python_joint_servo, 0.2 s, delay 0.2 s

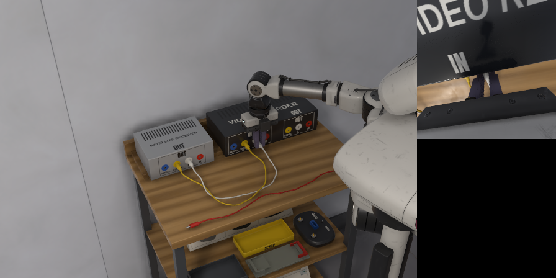R joints 60 99 -94 87 99 -87 44, 788 -157 42, 0 0 -100, -29 -96 0, 11. Torso joints 544. Base. Camera -251 875 1143, 63 -50 -59, -65 -76 -5
arm.servo_j([1.039, 1.730, -1.634, 1.520, 1.729, -1.515, 0.769])
arm.gripper.move(0.011)
torso.move(0.544)
base.move(0.000, 0.000, 0.000)

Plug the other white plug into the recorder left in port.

arm.servo_j([1.013, 1.725, -1.635, 1.470, 1.725, -1.518, 0.747])
arm.gripper.move(0.000)
